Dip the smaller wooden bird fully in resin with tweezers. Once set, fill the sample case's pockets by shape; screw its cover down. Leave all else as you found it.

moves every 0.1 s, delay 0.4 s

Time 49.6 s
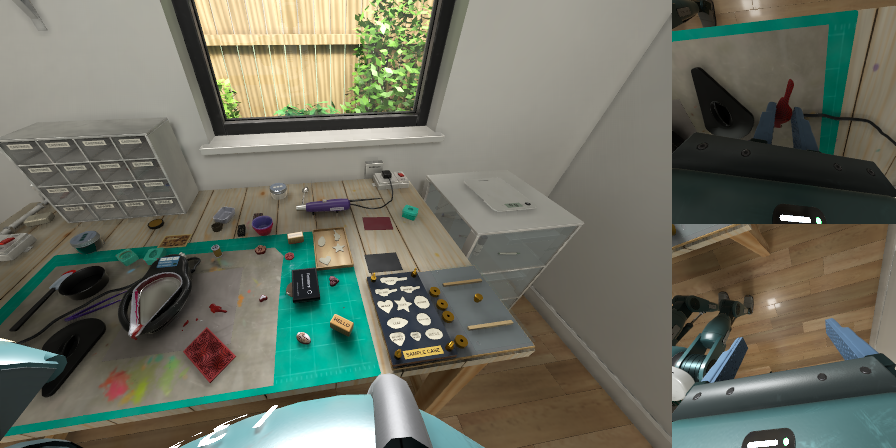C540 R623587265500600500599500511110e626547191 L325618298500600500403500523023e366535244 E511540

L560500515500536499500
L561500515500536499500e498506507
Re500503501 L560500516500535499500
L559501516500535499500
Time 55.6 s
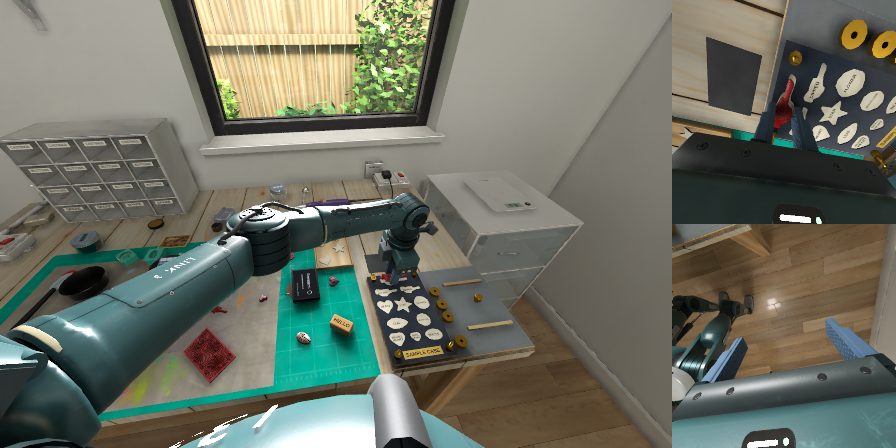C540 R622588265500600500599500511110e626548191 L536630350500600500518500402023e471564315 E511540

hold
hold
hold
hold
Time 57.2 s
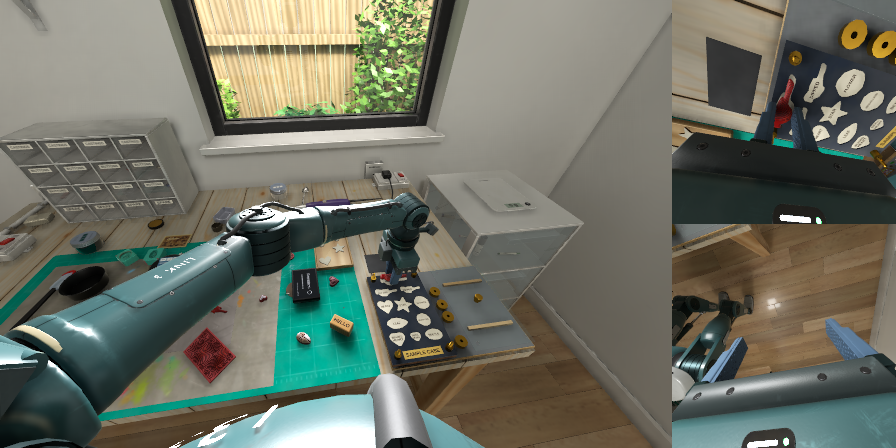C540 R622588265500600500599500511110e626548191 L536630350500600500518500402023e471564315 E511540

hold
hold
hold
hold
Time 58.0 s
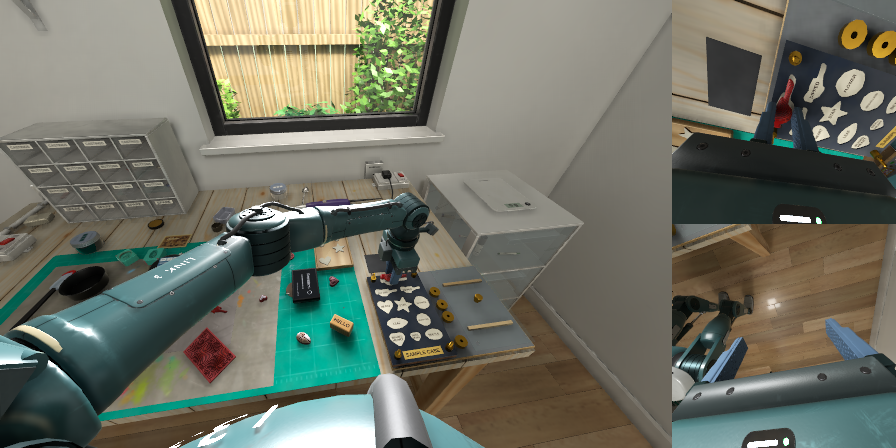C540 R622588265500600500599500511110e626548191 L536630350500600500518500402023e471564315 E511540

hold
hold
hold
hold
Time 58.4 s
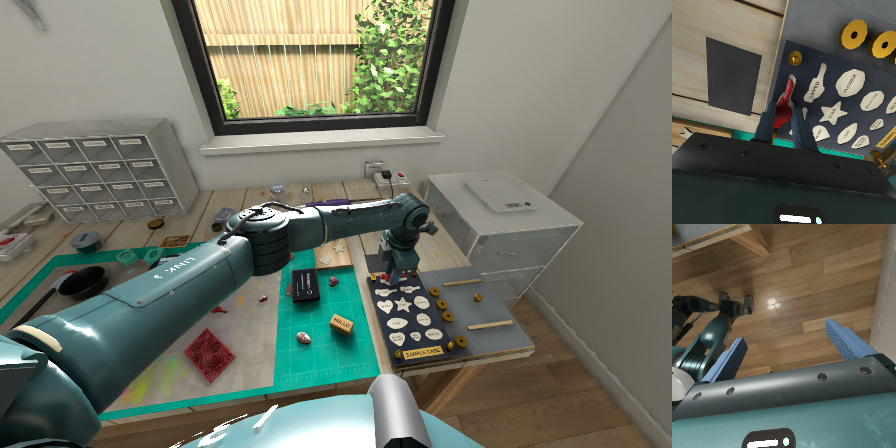C540 R622588265500600500599500511110e626548191 L536630350500600500518500402023e471564315 E511540

hold
hold
L501503499
L502505498
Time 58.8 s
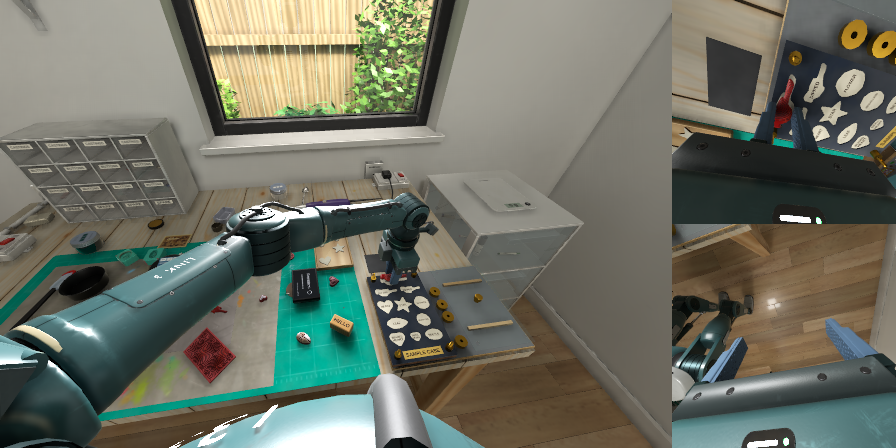C540 R622588265500600500599500511110e626548191 L536630350500600500518500402023e471564315 E511540

L502506499
L501504500
hold
L500501499
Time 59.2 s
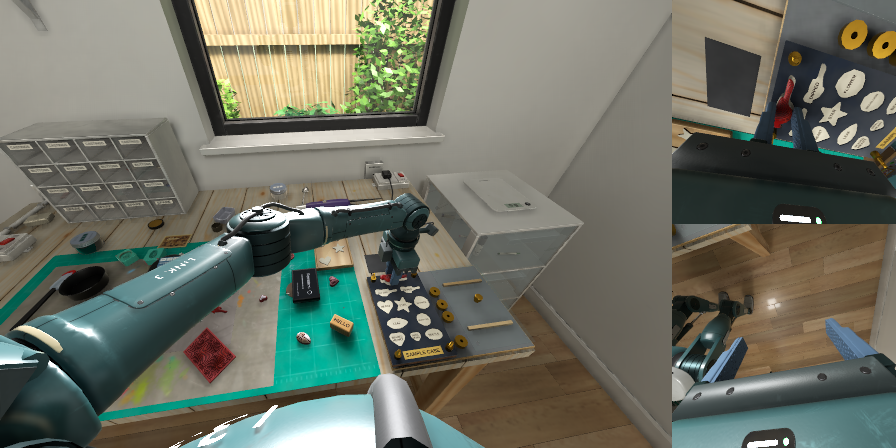C540 R622588265500600500599500511110e626548191 L536631349500600500518500402023e471564315 E511540

hold
hold
L500500500500500500510
L500499500500500500507e500496502
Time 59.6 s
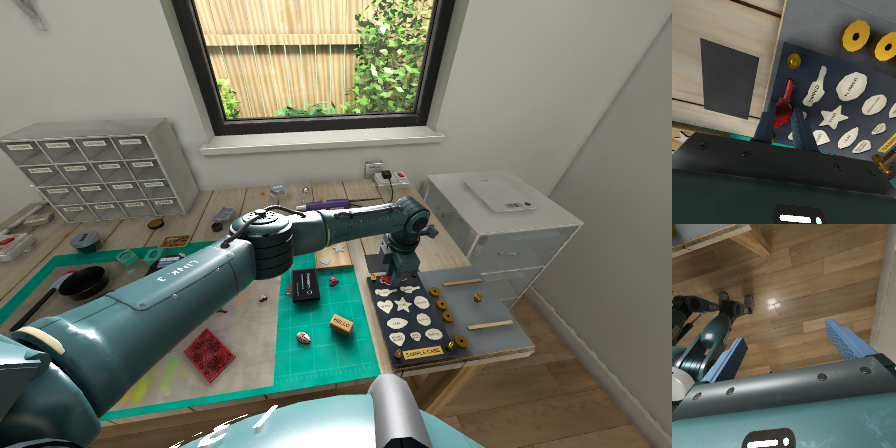C540 R622588265500600500599500511110e626548191 L537633349500600500518500402023e472565314 E511540

L500490500
L499479500500499500500
L494474497500493500500
L488475493500486500500
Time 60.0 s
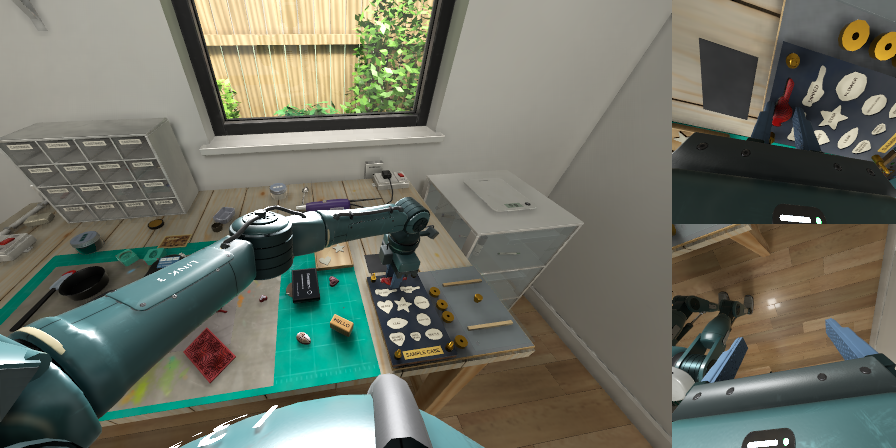C540 R622588265500600500599500511110e626548191 L537633349500600500518500402030e472565314 E511540

L481484488500477500500
L474494484500469500500
L471500483500466500500e464503506
L471501482500465501500
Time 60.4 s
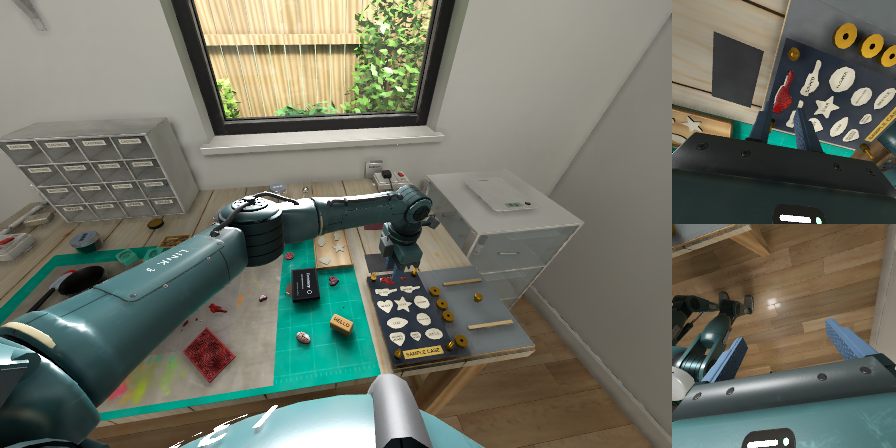C540 R622587265500600500599500511110e626548191 L535624348500600500525500403030e469560317 E511540

L472501481500465501500
L472501482500464500500
L471500483500464500500
L471500482500464500500
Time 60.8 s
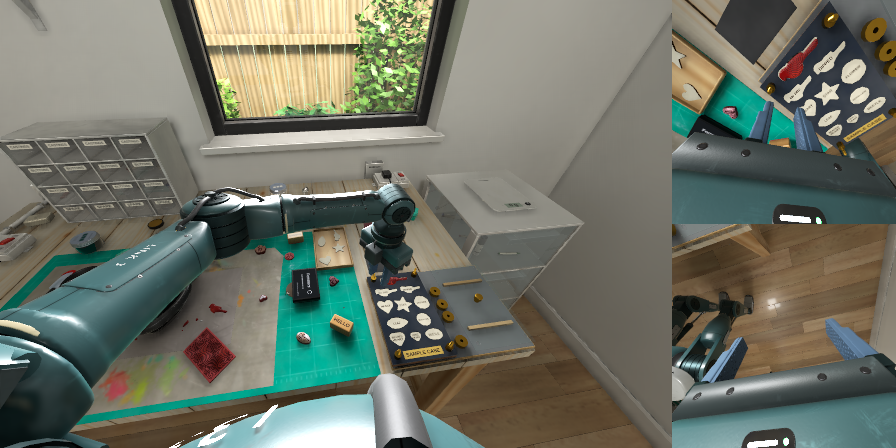C540 R623587265500600500599500511110e626548191 L524621342500600500565500424030e454561320 E511540

L472500481500465500500e470504496
L472500481500465501500
L471500482500465501500
L471500482501465500500
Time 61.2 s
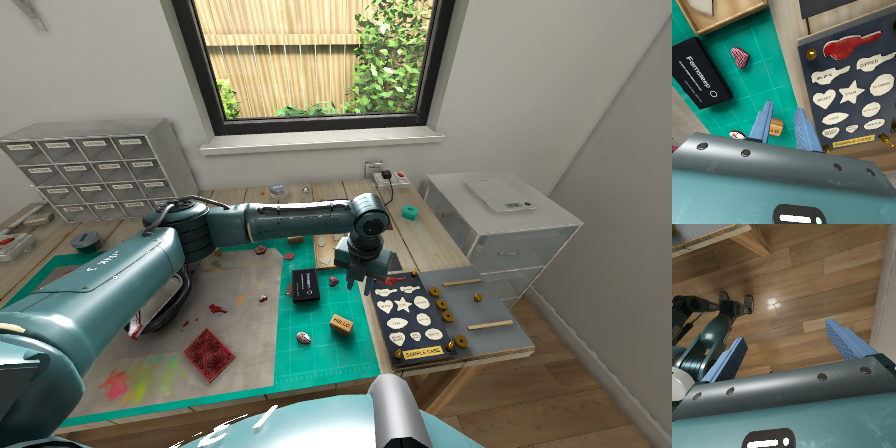C540 R623588265500600500599500511110e626548191 L511621334500600500595500468030e440564320 E511540

L472500482501465500500
L472500482500464501500
L472501482500465501500
L474502483500468500500
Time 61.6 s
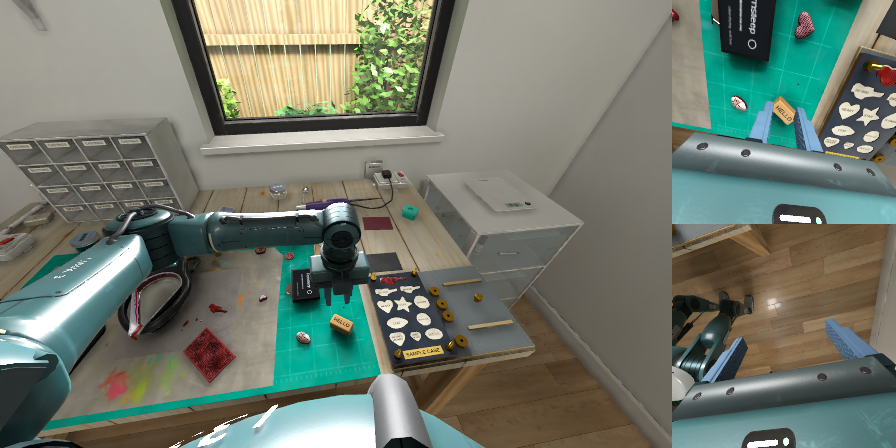C540 R622587265500600500599500511110e626548191 L499621326500600500598500519030e426566318 E511540

L478508486500473500500e478503487
L484515490500480500500
L491519494500489500500
L497518498500496501500
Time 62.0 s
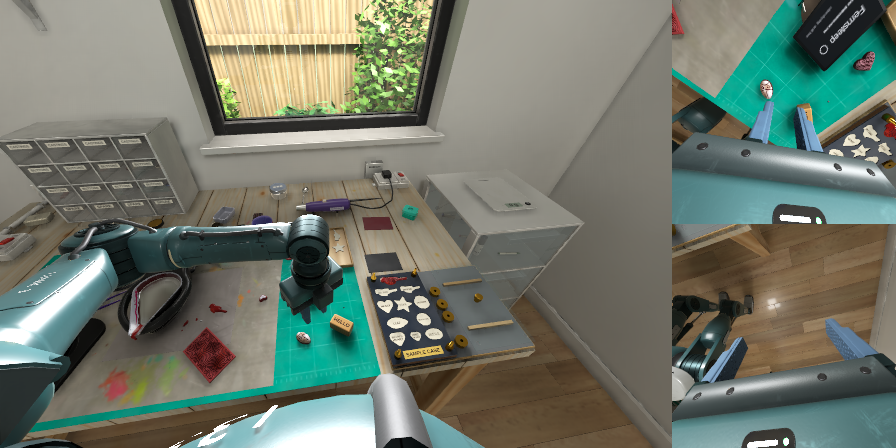C540 R622587265500600500599500511110e626548191 L486621318500600500575500566030e414569313 E511540

L500511500
hold
hold
hold
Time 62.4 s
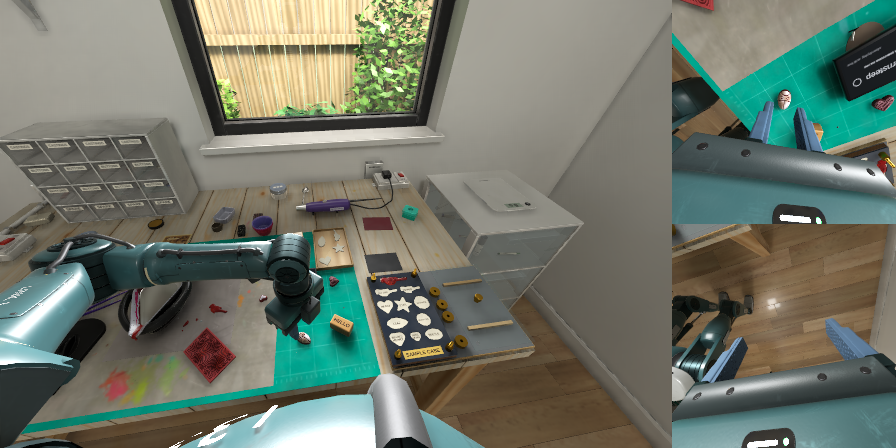C540 R623587265500600500599500511110e626548191 L480628314500600500556500583030e406571307 E511540

hold
L501508500500499499500
L502515500500498499500
L501517499
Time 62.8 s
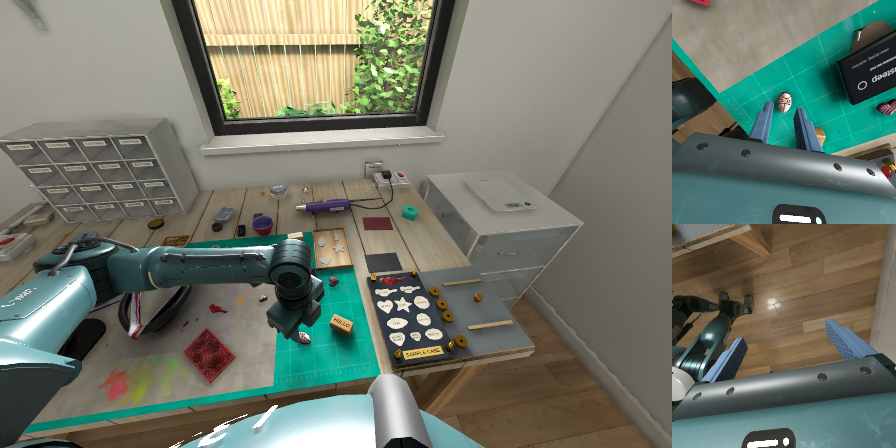C540 R622588265500600500599500511110e626548191 L480629314500600500556500583030e407573307 E511540

L501514499
L501512500
L501510500500500500488
L500507500
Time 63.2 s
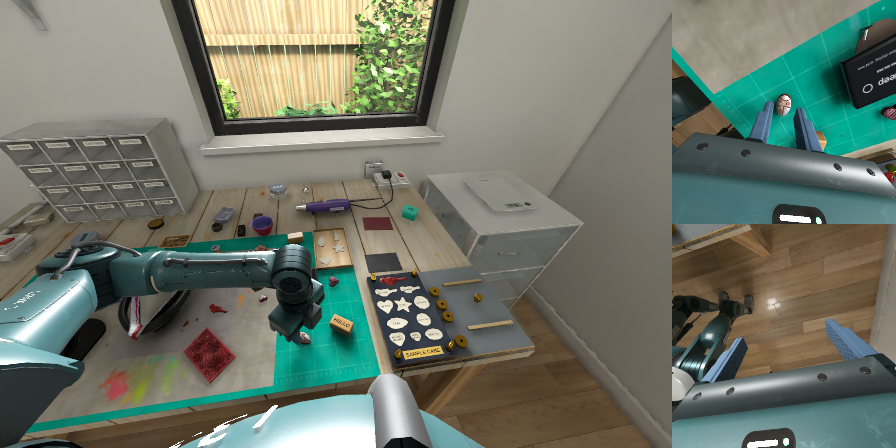C540 R622587265500600500599500511110e626548191 L481633314500600500554500584030e407574306 E511540

hold
hold
L498501498499500501494
L498492498
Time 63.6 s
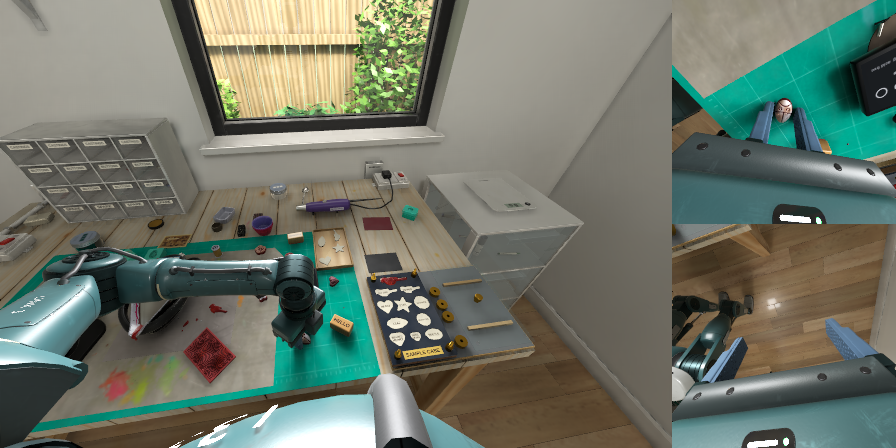C540 R622588265500600500599500511110e626548191 L481638315501600500554499584024e407577306 E511540

L499480499
L503467501500502500500e501485509
L507464500500507500500
L516471500500517500500
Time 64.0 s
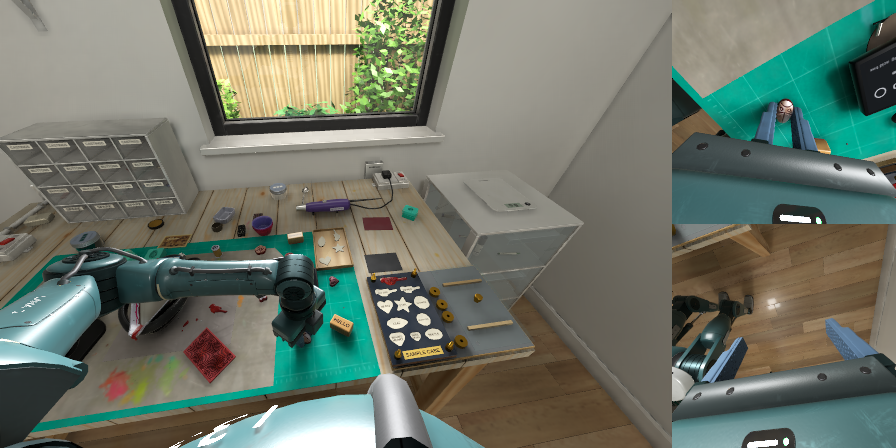C540 R622588265500600500599500511110e626548191 L481638314500600500554500584021e407577306 E511540

L526481501499526500500
L532491501499531500500
L534498500500534500500
L535500500500535499500
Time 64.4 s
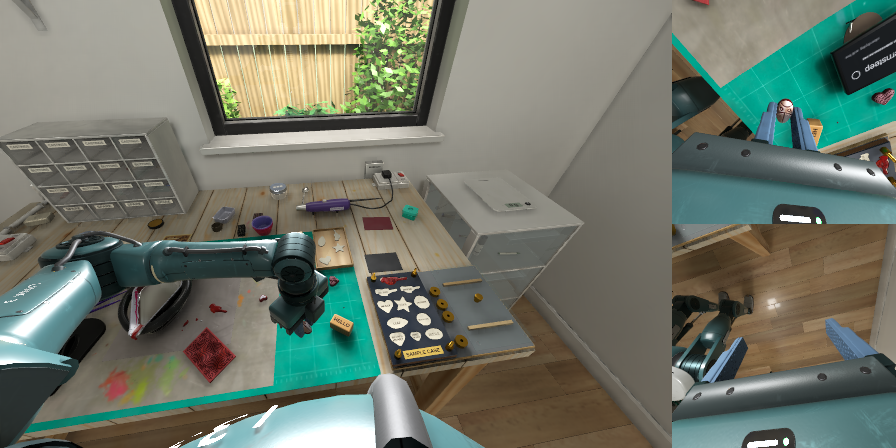C540 R622587265500600500599500511110e626548191 L483624314500600500561500579021e408571309 E511540

L535500500500535499500e535494511
L535500500500535500500e535492510
L535500500499535500500e536493508
L535500500499535500500
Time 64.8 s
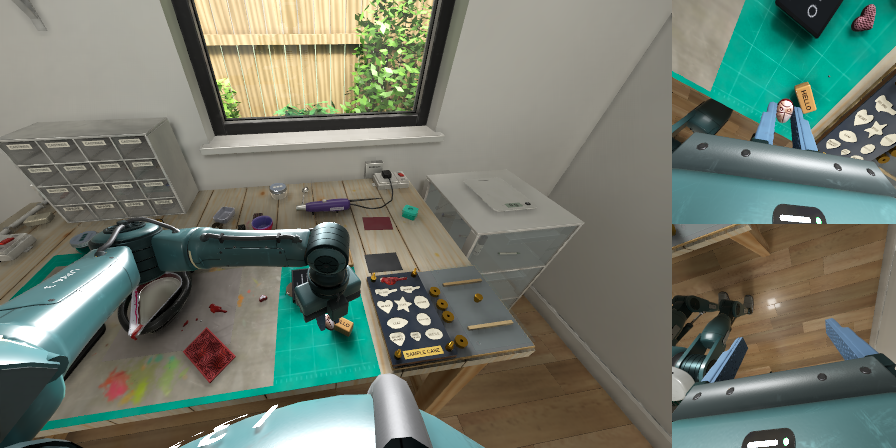C540 R622587265500600500599500511110e626548191 L497621314500600500591500542021e421570315 E511540

L535500501500535499500
L535500500500535499500
L535500500499535500500
L535500500499535500500
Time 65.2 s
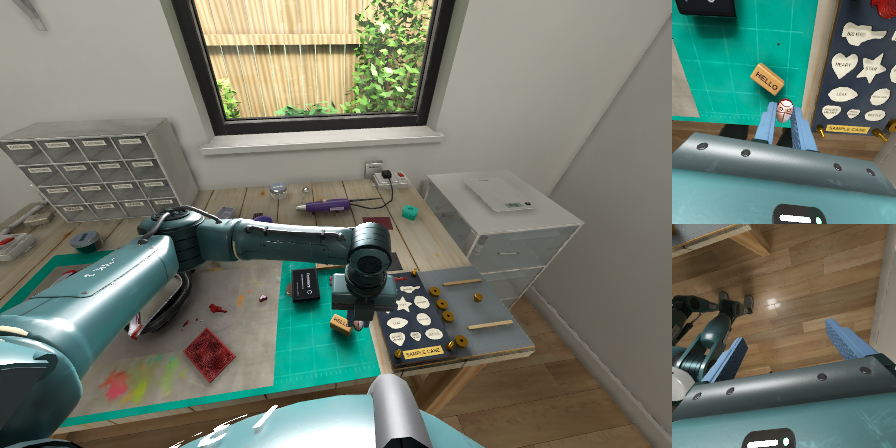C540 R622587265500600500599500511110e626548191 L513621314500600499600500490021e437567319 E511540

L535499500500535500500
L534499500500536499500
L534500500499536499500e533491493
L534500501500534500500
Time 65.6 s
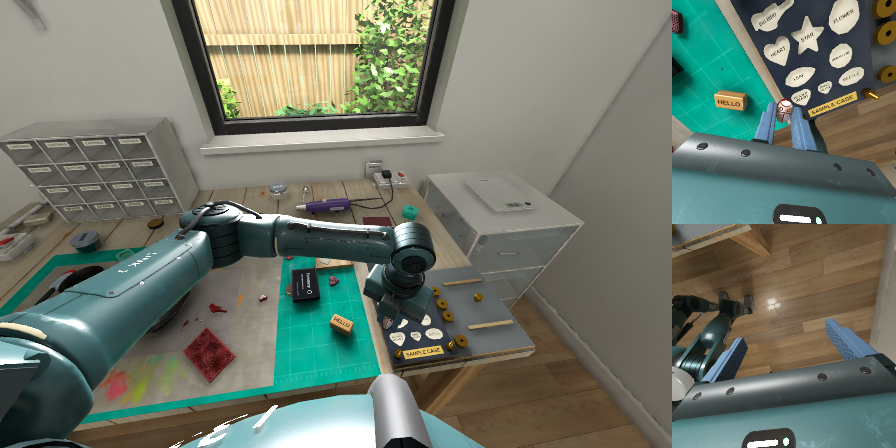C540 R622587265500600500599500511110e626548191 L528621314500600499581500441021e452565320 E511540

L533501501500532500500
L526507500500526499500
L518513500500519499500
L509517500500510500500
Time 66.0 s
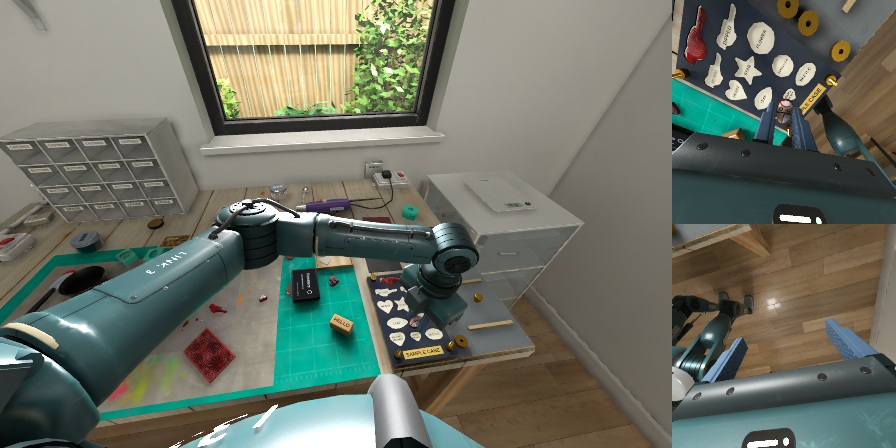C540 R623587265500600500599500511110e626548191 L543621314500600499540499408021e467562317 E511540

L503518500
L500516500
L500511500
L500505500
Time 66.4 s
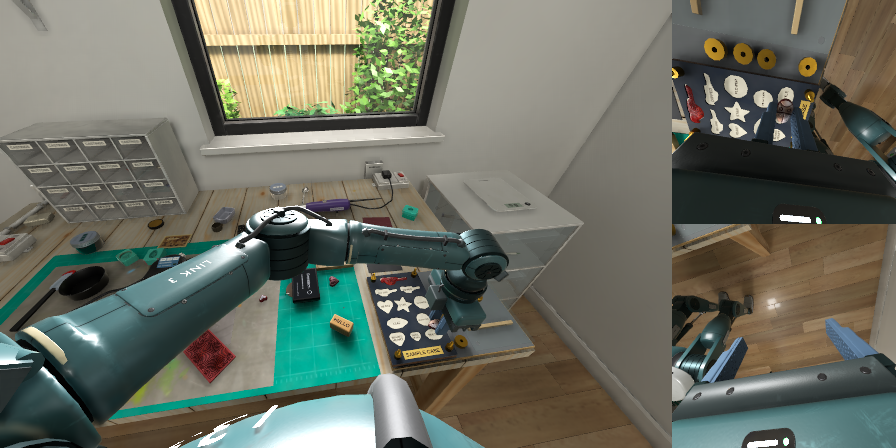C540 R622588265500600500599500511110e626548191 L554625314500600500506500400021e479562312 E511540

hold
hold
hold
hold
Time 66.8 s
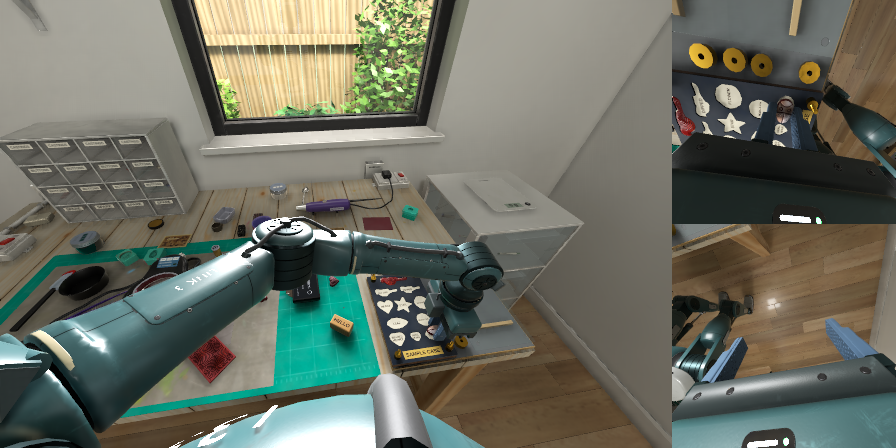C540 R622588265500600500599500511110e626548191 L554631314500600500505500400021e480565310 E511540

L500501499500497500500
L500502499500494500500
L500503499
L500504500500498500510
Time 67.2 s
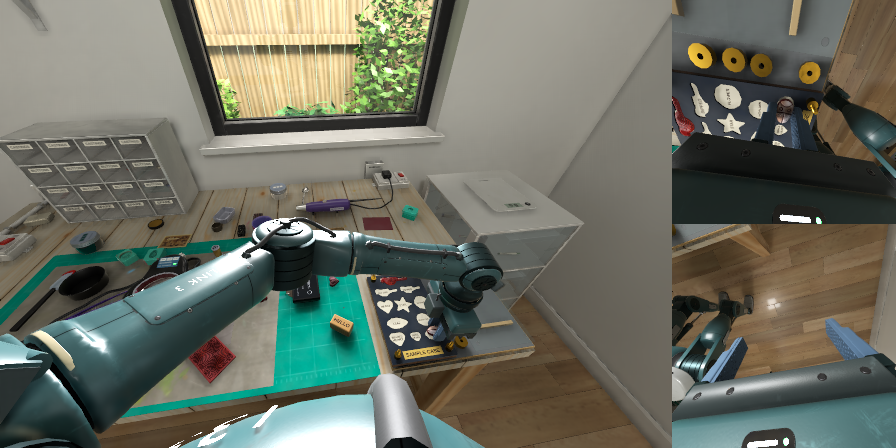C540 R622588265500600500599500511110e626548191 L554631314500600500505500400021e480565310 E511540

L500503500500500500506
hold
hold
L500498500
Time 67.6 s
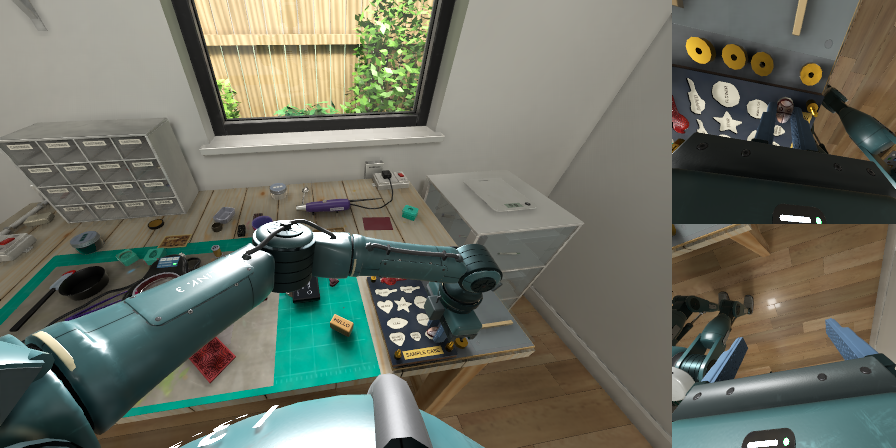C540 R622588265500600500599500511110e626548191 L554632313500600500511500401021e480566310 E511540

L500491500
L500482500
L500473500e498485506
L500469500e497481507
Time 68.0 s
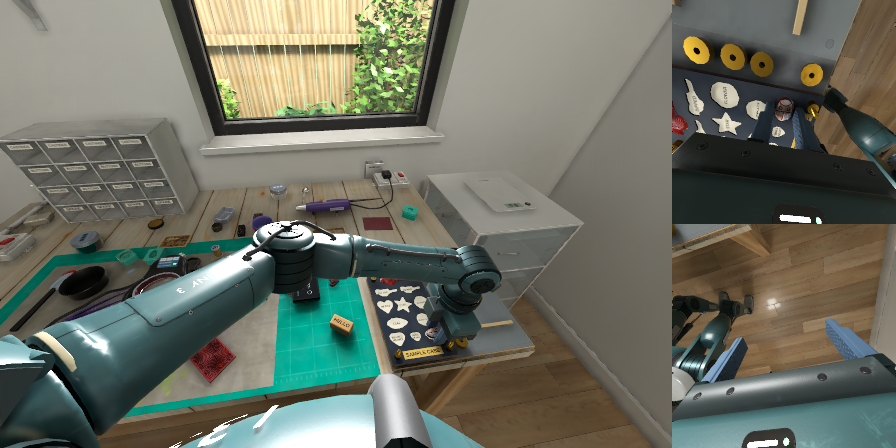C540 R622588265500600500599500511110e626548191 L554633313500600500511500401027e480566310 E511540

L500474501
L500482500
L500491500
L500497500
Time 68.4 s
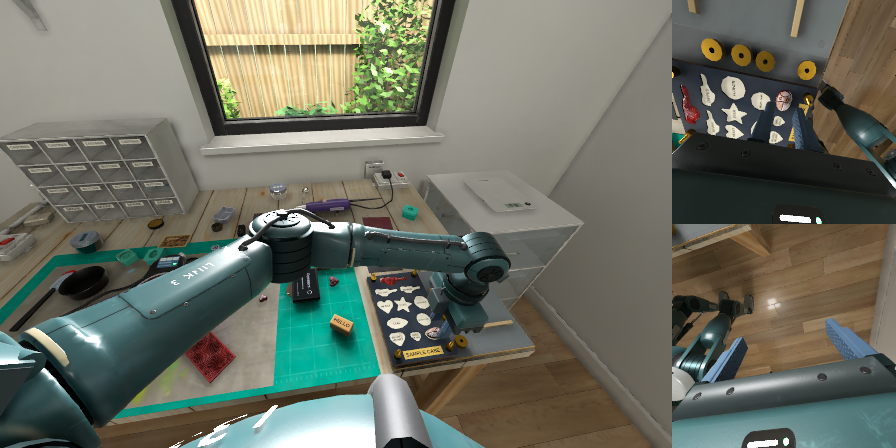C540 R622587265500600500599500511110e626548191 L554623313500600500510500401027e480562311 E511540

hold
hold
B501499499
B506495495
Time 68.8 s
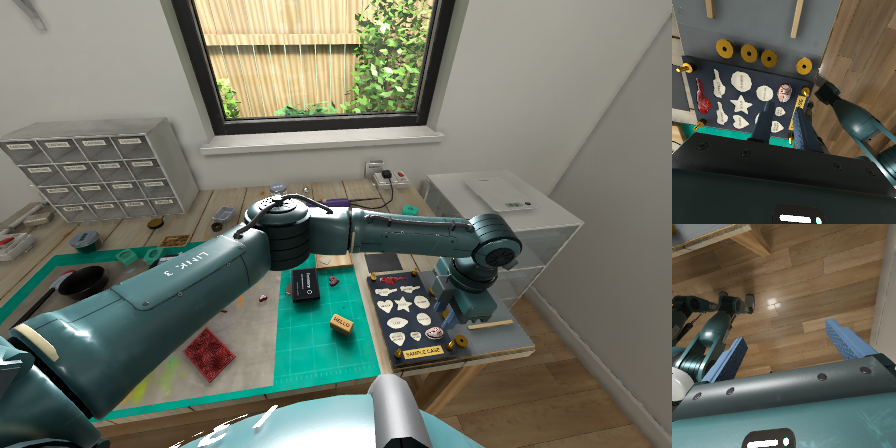C540 R622587265500600500599500511110e626548191 L554616313500600500511500401027e479558313 E511540

B516487488
B526479480
B532474475
B532473474
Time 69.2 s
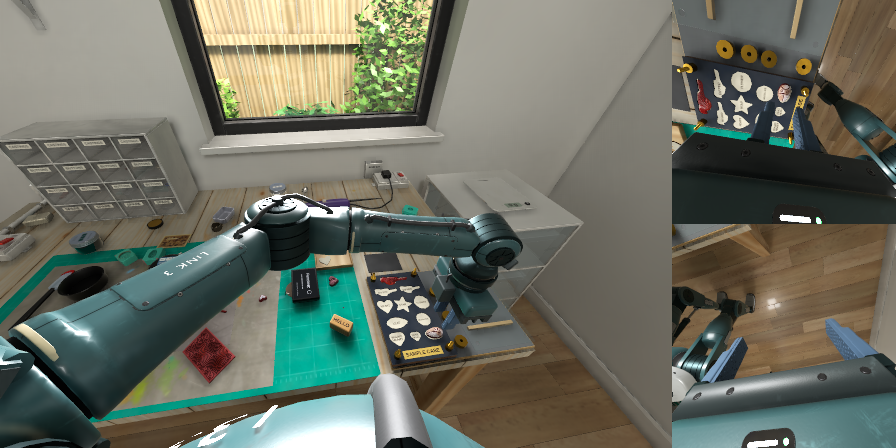C540 R623587265500600500599500511110e626548191 L554616313500600500510500401027e479557313 E511540

B528476477
B520484484
B509493493
hold
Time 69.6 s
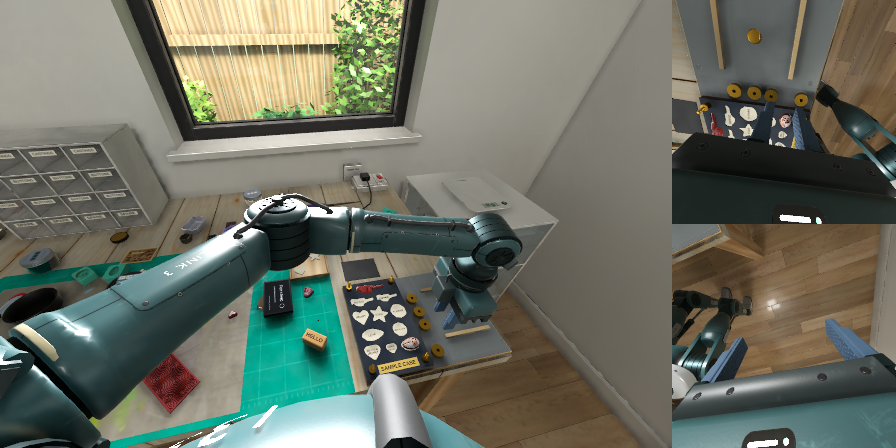C540 R622587265500600500599500511110e624548191 L554616313500600500511500401027e476557311 E511540

hold
hold
hold
hold
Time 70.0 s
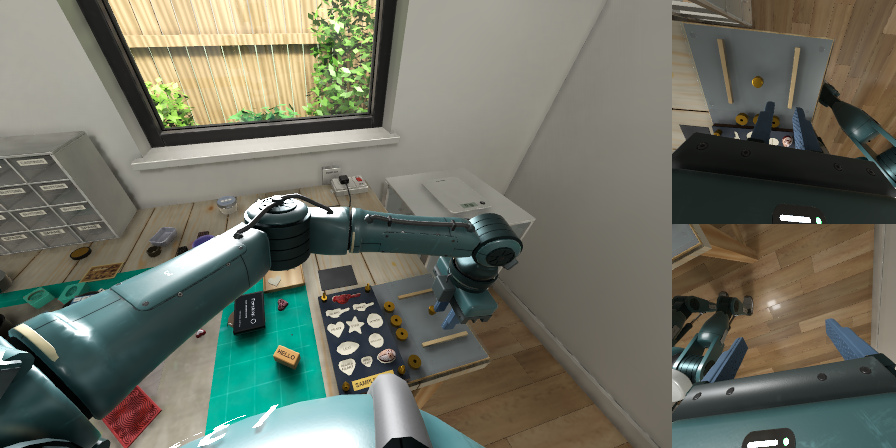C541 R622587265500600500599500511110e625548191 L554617313500600499511499401027e479557312 E511540

hold
E501500
E516500
E540500
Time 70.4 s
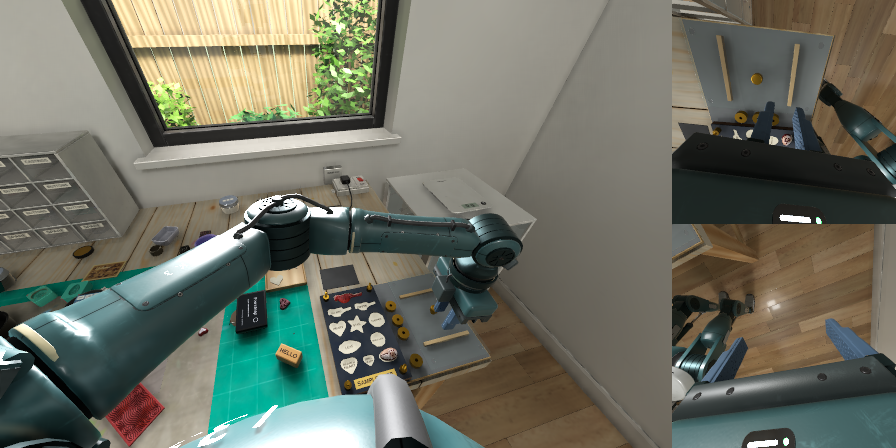C540 R622587265500600500599500511110e626548191 L554616313500600500510500401027e479557313 E511540

E560500
E563500
E545500
hold
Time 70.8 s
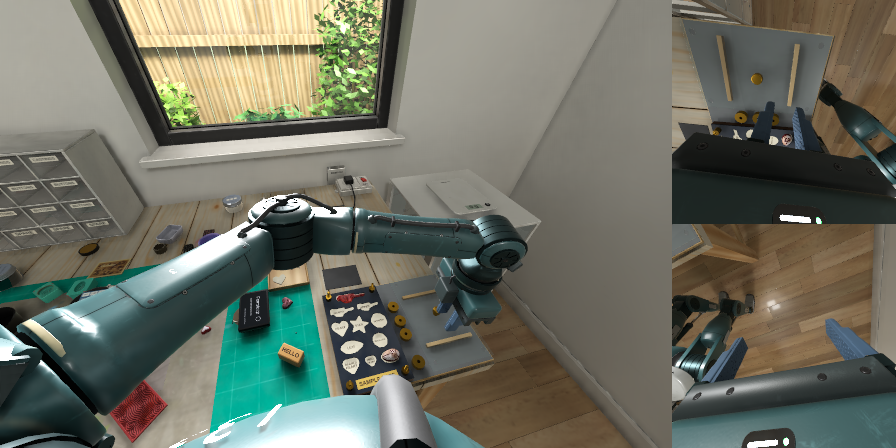C540 R624587261500600500600500508110e625548187 L557616312500600500507500400027e482557313 E513540

hold
hold
hold
hold
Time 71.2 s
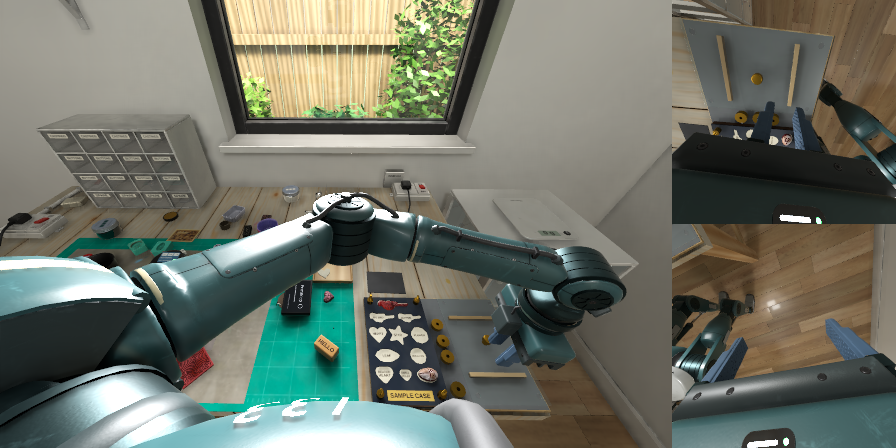C540 R627587230500600500599500485110e611548159 L574616296500600500484500401027e502557315 E527540

hold
L491500506500500500511
L481501513500501500500
L469502522500502500500
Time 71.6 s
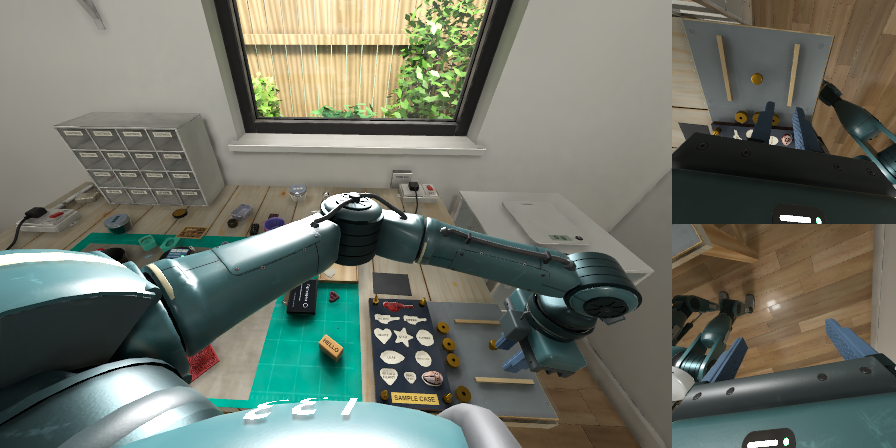C540 R627587228500600500599500483110e610548157 L575616294500600500482500402027e504557315 E528540

L461502528500502500500
L455502532499502500500
L451502534499503501500e451498526
L449502535500503501500e447496523
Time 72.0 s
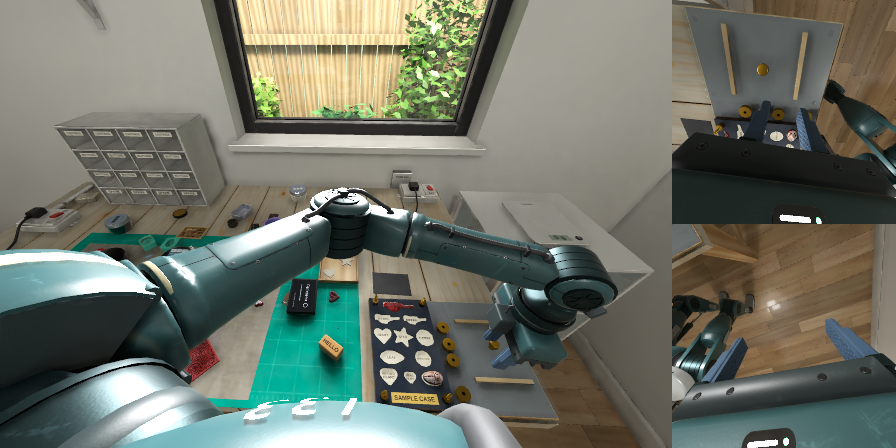C540 R627587228500600500599500483110e610548157 L570616298500600500481500402038e500558318 E528540

L449502536500503501500e446497518
L450502536499503501500e446497513
L449502535e446495509
L449503535500502500500
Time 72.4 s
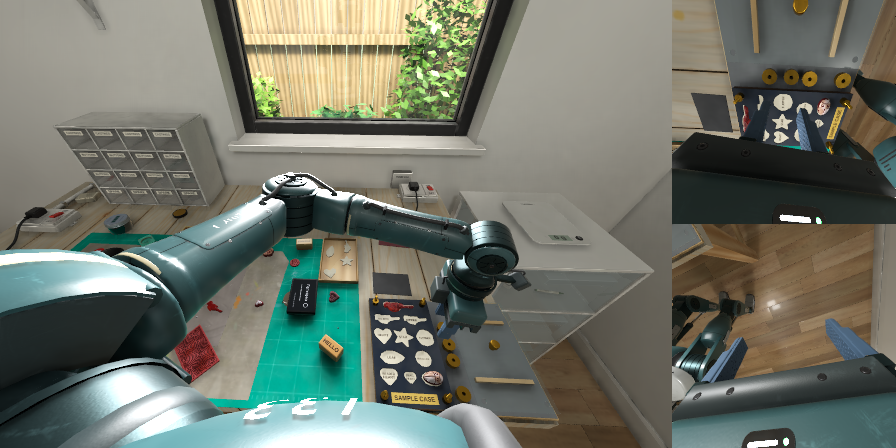C540 R627587228500600500599500483110e610548157 L550617312500600500477500403038e481558330 E528540

L450502535500503500500
L450502535499503501500
L451502535499503501500
L451502535500503500500
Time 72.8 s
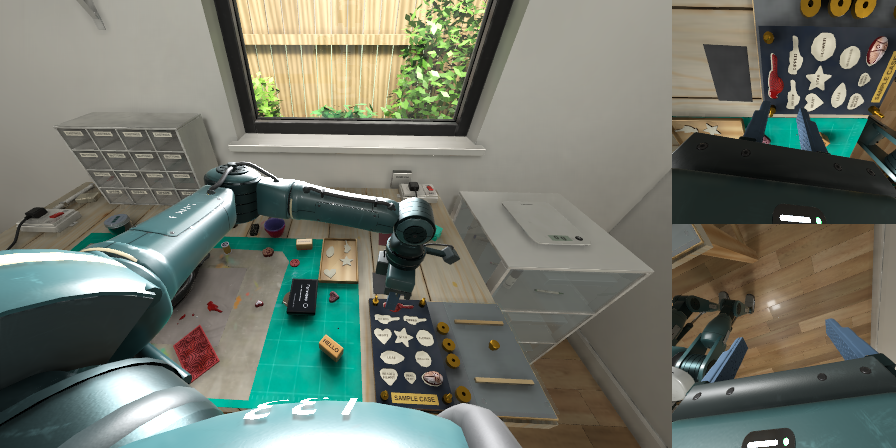C540 R628587228500600500599500483110e610548157 L528618328500600500474500404038e457557337 E528540

L450502535500502500500e460492490
L450502535500502500500e464490489
L451502535500503500500
L452502534500503500500
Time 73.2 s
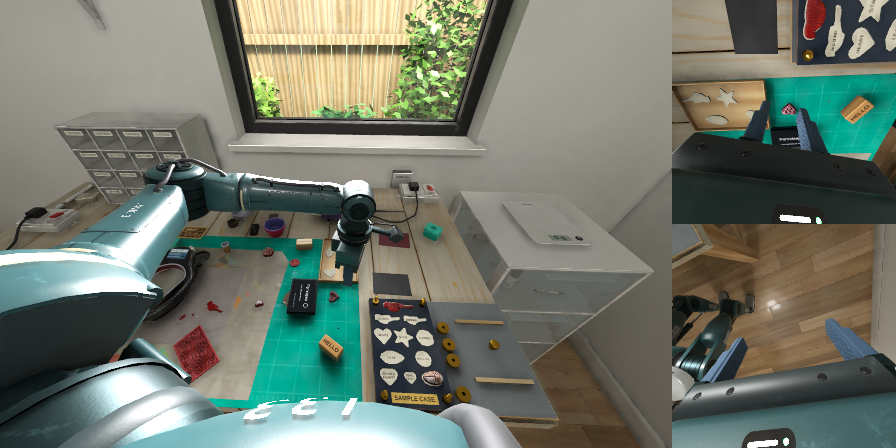C540 R627587228500600500599500483110e610548157 L506619344500600500469500405038e435555336 E528540

L453503533500502500500
L463510526500502500500
L475517517
L488519509
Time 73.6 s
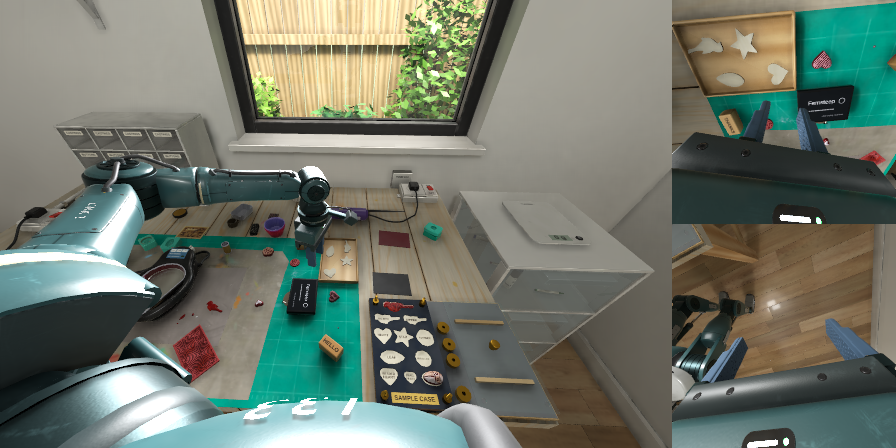C540 R627587228500600500599500483110e610548157 L484620360500600500465500406038e418552331 E528540

L496518503
L500511500
hold
hold
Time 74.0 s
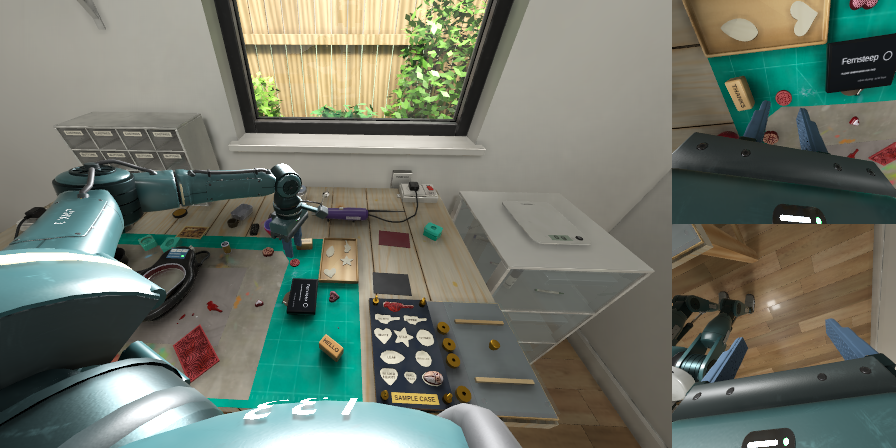C540 R627587228500600500599500483110e610548157 L469625370500600500463500407038e411552327 E528540

hold
hold
L501508499
L501515498
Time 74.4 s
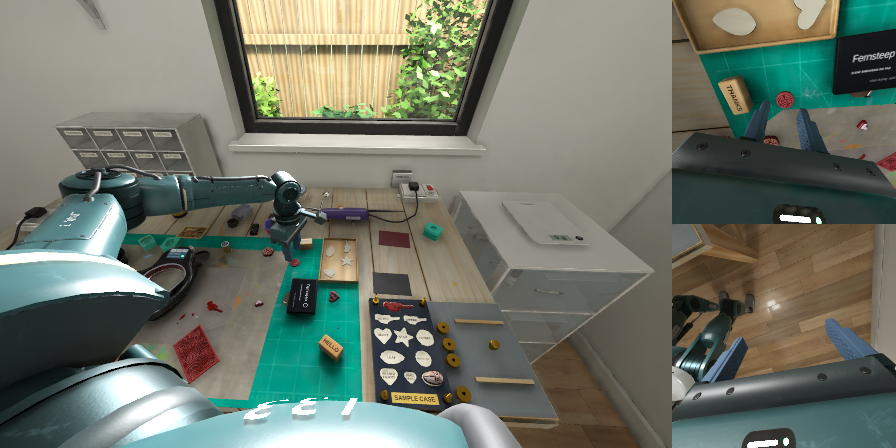C540 R627587228500600500599500483110e610548157 L469629370500600500463500407038e412554327 E528540

L501517498
L500514499500501500500
L500512499
L500511500
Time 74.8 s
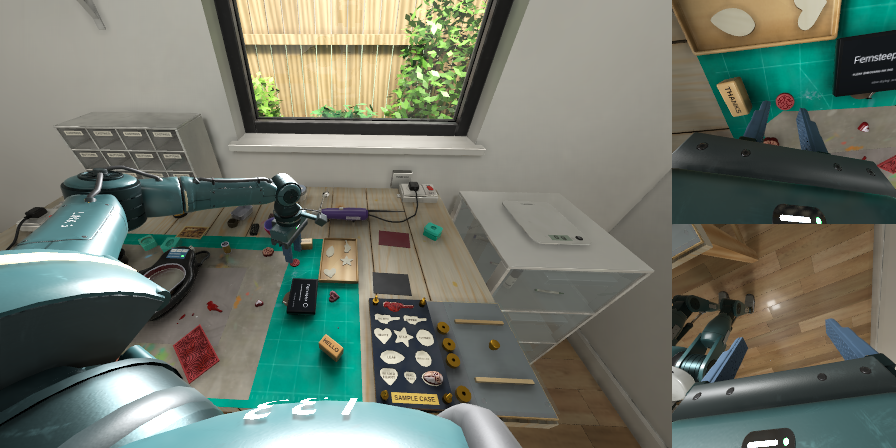C540 R627587228500600500599500483110e610548157 L469631370500600500463500407038e412555327 E528540

L500507500
hold
L500503500499500500486
hold
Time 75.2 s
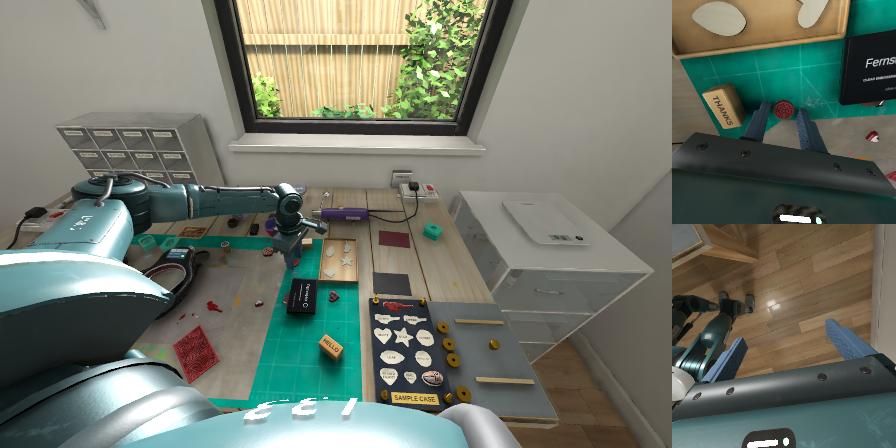C540 R627587228500600500599500483110e610548157 L469637370500600500462500407038e413557327 E528540

hold
hold
hold
hold
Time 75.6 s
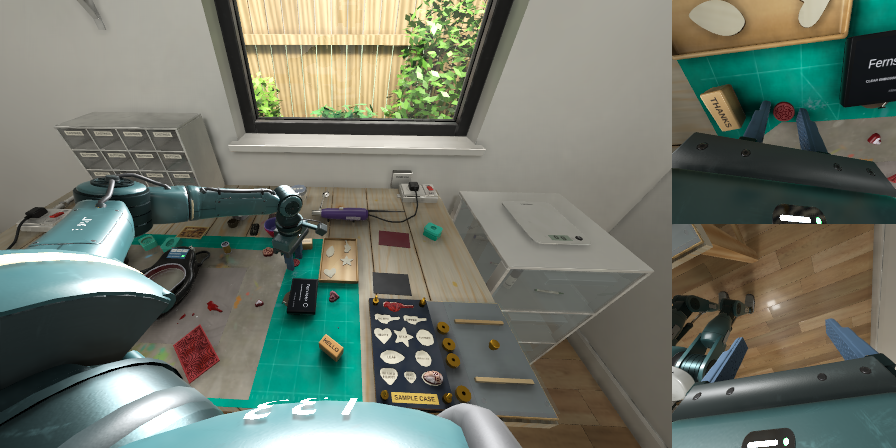C540 R627587228500600500599500483110e610548157 L469637370500600500462500407038e413558328 E528540

hold
hold
L499497498
L499486499499500501495e497491500
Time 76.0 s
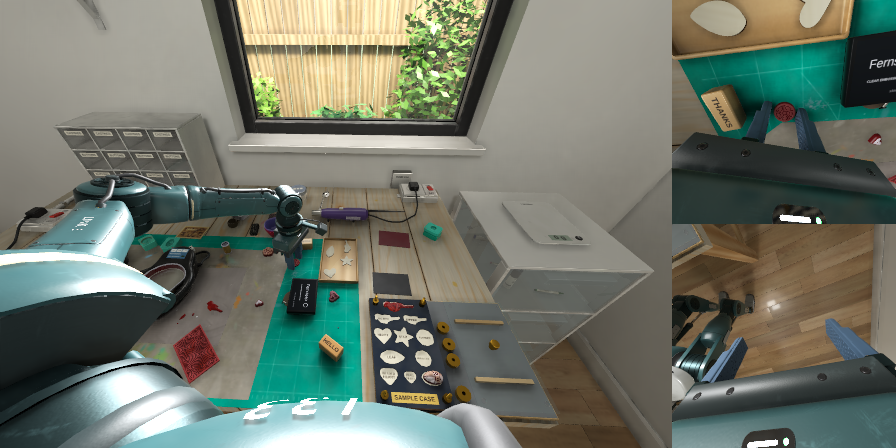C540 R627587228500600500599500483110e610548157 L470637370501600501462501407030e413558327 E528540

L502471499
L506460494
L515463486500501500500
L527478475500503500500
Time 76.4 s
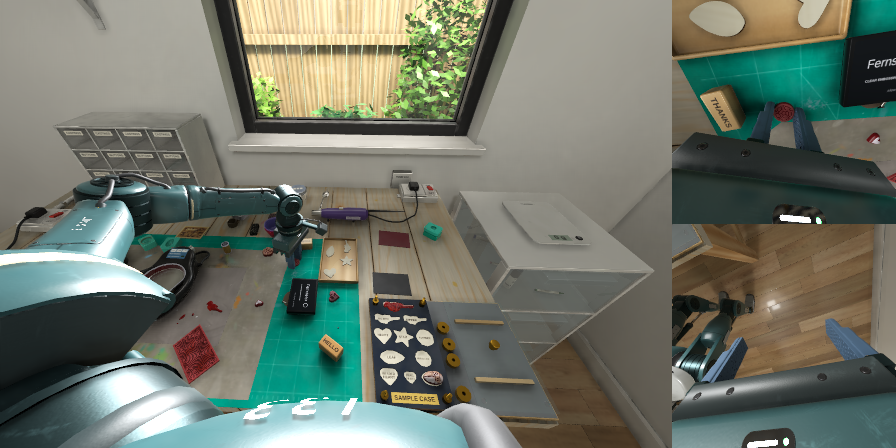C540 R627587228500600500599500483110e610548157 L469636370500600500462500407027e413557327 E528540

L537491467500504500500
L540497465500504501500e519501510
L540500464500504500500e523502511
L540500464500504500500e526504511
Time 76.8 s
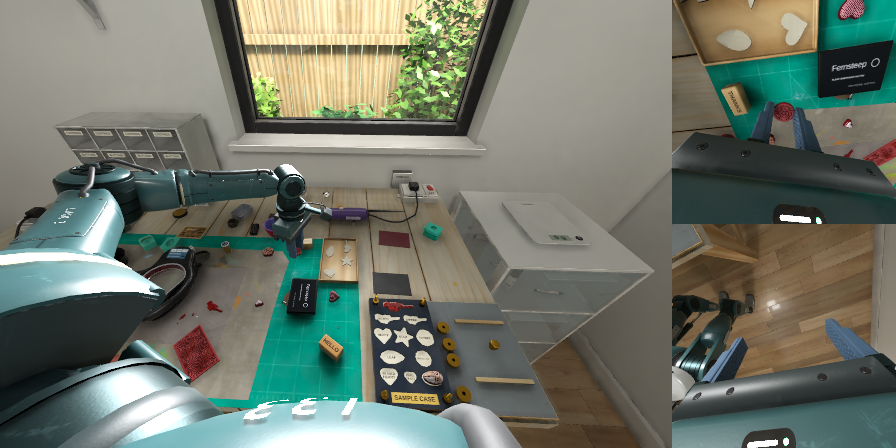C540 R628587228500600500599500483110e610548157 L474622365500600500461500408027e411552327 E528540

L539501464500503500500e527506510
L539501464500503500500e532506510
L539500464500504500500
L540499465500504500500
